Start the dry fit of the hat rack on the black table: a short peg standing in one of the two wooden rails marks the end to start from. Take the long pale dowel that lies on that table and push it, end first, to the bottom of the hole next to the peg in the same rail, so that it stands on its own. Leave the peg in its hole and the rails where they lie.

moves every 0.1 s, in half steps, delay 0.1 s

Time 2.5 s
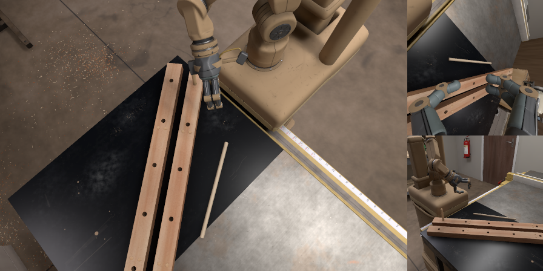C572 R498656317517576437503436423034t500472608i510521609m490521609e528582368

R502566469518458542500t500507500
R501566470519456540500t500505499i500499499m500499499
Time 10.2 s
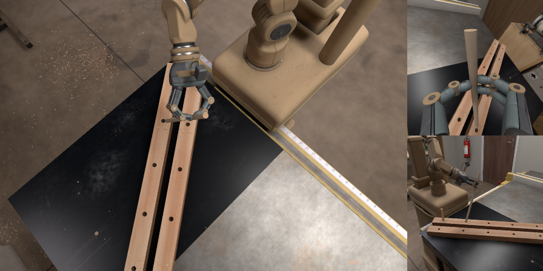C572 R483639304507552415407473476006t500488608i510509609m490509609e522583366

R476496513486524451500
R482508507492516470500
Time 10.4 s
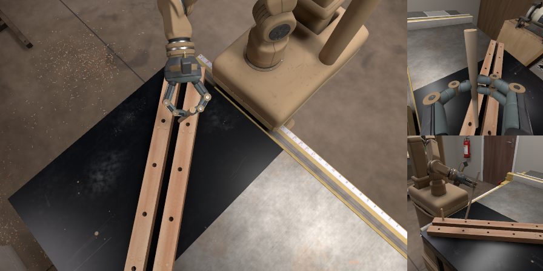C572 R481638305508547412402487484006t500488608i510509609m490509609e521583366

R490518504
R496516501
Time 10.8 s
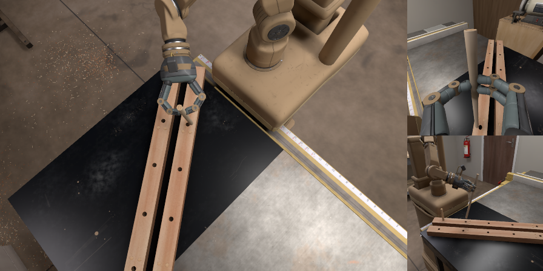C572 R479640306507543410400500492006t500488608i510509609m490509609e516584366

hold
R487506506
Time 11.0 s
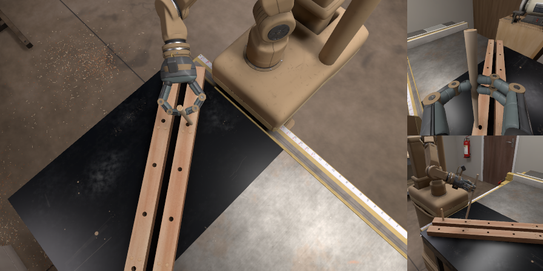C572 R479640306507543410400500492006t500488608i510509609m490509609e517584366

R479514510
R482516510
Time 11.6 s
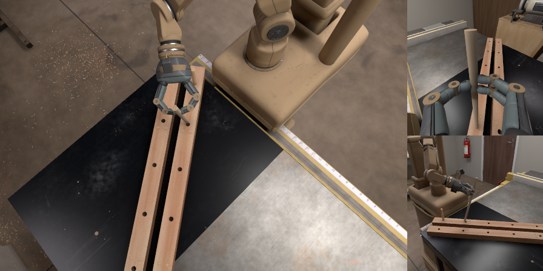C572 R476644308507543410400500492006t500488608i510509609m490509609e512586366

R498504494
R498508489
R498510489
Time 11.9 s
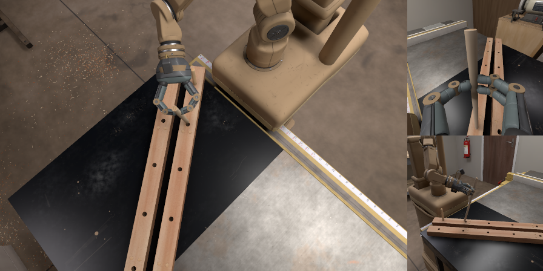C572 R476644307507543410400499492006t500488608i510509609m490509609e512586366

R499508496497500500500
R499504508492500499500
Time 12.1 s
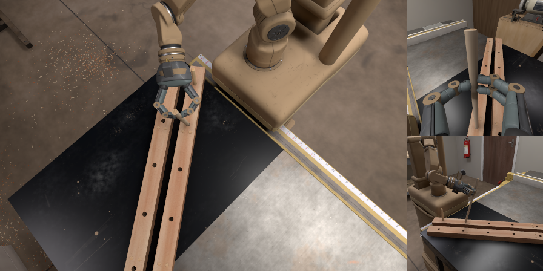C572 R476645306508543410400500491006t500488608i510509609m490508609e511586365

R497500524486500499500
R496496541477500498500
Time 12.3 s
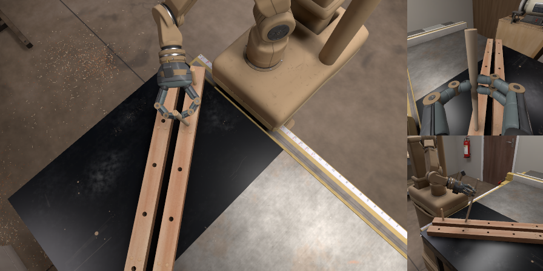C572 R476645308508539408400499492006t500488608i510509609m490508609e509587366

R495494552472498498500
R494496553475498498500
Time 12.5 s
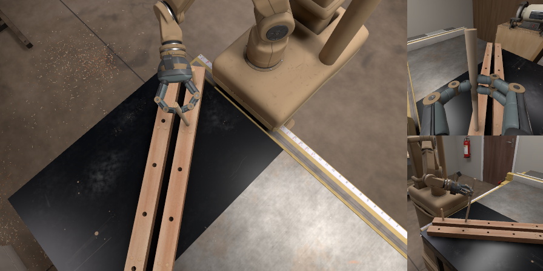C572 R476644312508530405400499492006t500488608i510509609m490508609e506589369

R494498545480500499500
R498500525489500499500
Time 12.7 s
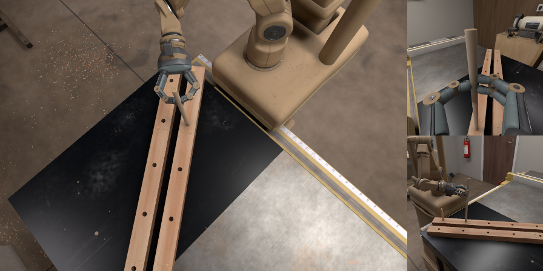C572 R475644318508521403400499491006t500488608i510509609m490508609e503590372

hold
hold
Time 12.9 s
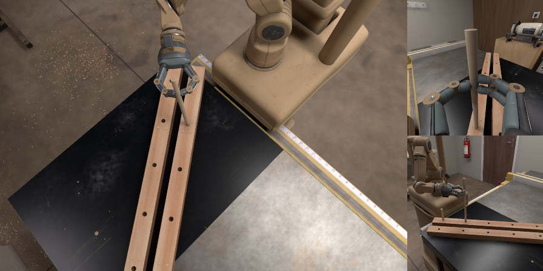C572 R475644320508518402400499491006t500488608i510509609m490508609e502591373

R497502500500500500500
hold
hold
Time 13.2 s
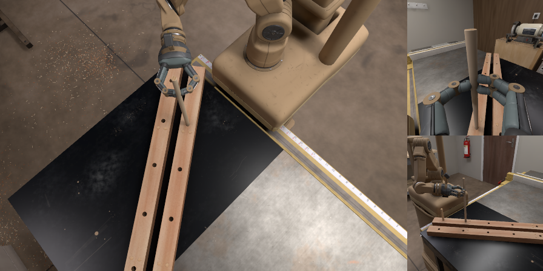C572 R475644320508518402400499491006t500488608i510509609m490508609e502591373

R497500500
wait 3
Rt500507497m500492495
Rt500503499i500497499m500497498
Rt500499500i500501500m500501500
hold
Rt500498499i500502499m500502500
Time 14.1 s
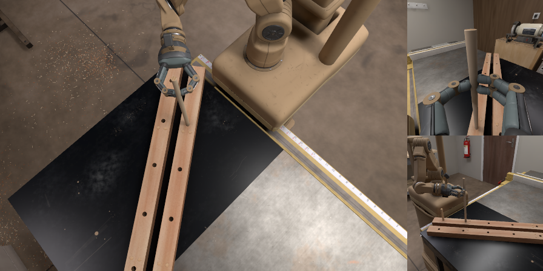C572 R475644320508518402400499491009t500486608i510510610m490509609e502591373

Rt500498499i500502499m500503500
Rt500495500i500505500m500506500
Rt500493500i500508500m500509500
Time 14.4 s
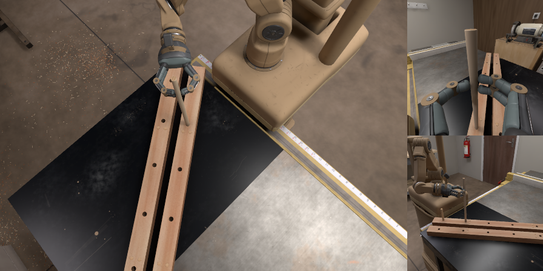C572 R475644320508518402400499491013t500484608i510512609m490512609e502591373

Rt500495500
Rt500498500
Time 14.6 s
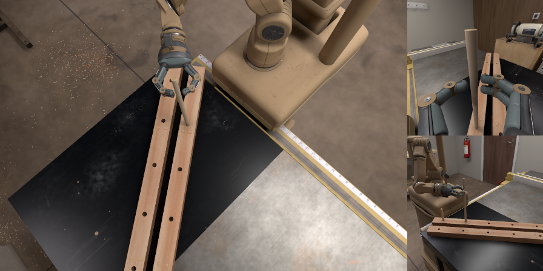C572 R475644320508518402400499491022t500480608i510517609m490517609e502591373

hold
hold
hold
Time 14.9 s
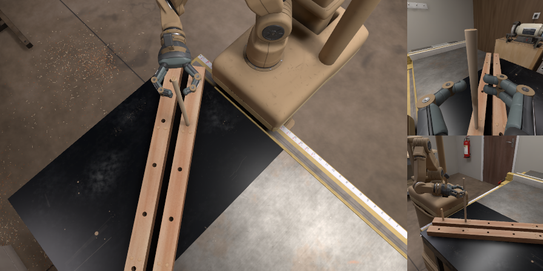C572 R475644320508518402400499491024t500480608i510519609m490519609e502591373

R497486500
R497468500
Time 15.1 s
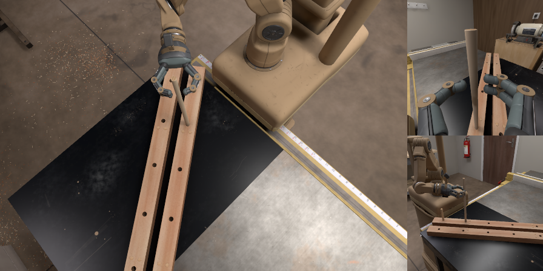C572 R475642320508518402400499491025t500480608i510519609m490519609e503590373

R499442498
R500418500
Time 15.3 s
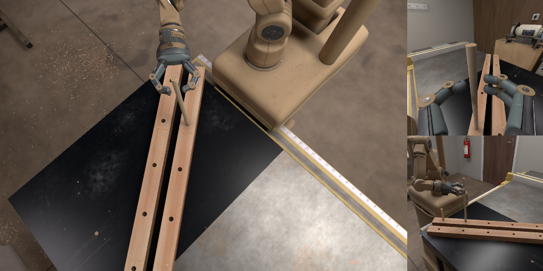C572 R475636320508518402400499491025t500480608i510519609m490519609e507588372

R500414500
R500422500
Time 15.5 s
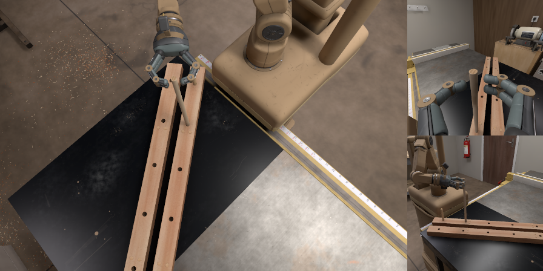C572 R475627320508519402400499491025t500480608i510519609m490519609e514585371

R509446498
R520474499
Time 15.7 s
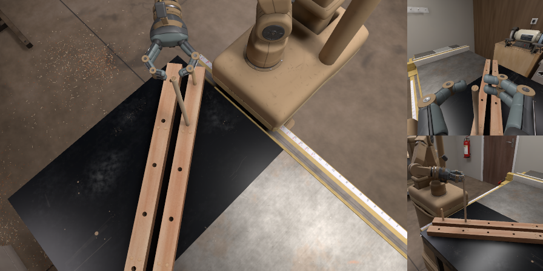C572 R476620320508519402400498491025t500480608i510519609m490519609e518584371

R524496497
R523506499
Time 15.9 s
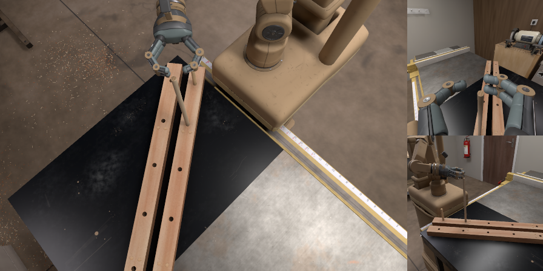C572 R479619320508518402400499492025t500480608i510519609m490519609e521583371

R514506498
hold
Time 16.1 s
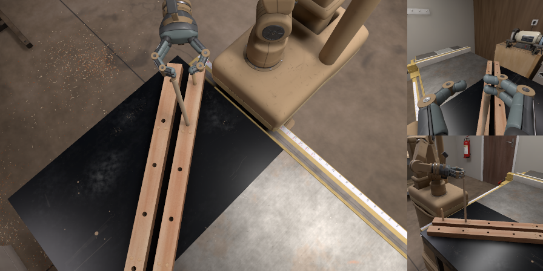C572 R481620320508518402400499492025t500480608i510519609m490519609e522583371

R497502500
hold
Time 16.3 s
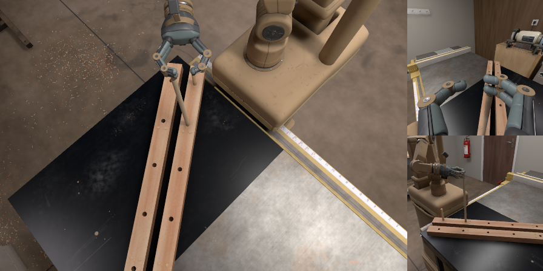C572 R482620320508518402400499491025t500480608i510519609m490519609e522583371

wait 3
R496500498
hold
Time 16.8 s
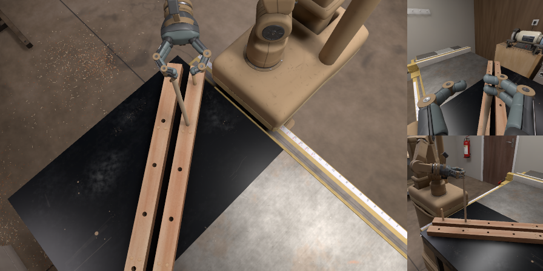C572 R481620320508518402400499491025t500480608i510519609m490519609e522583371

hold
hold
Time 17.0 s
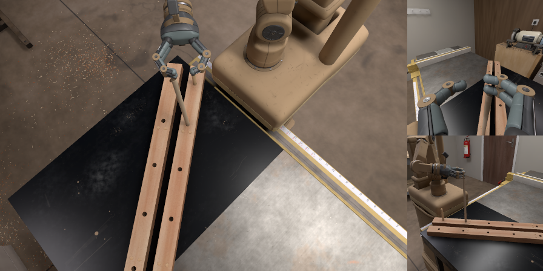C572 R481620319508518402400499491025t500480608i510519609m490519609e522583371

R497508500
R497514500
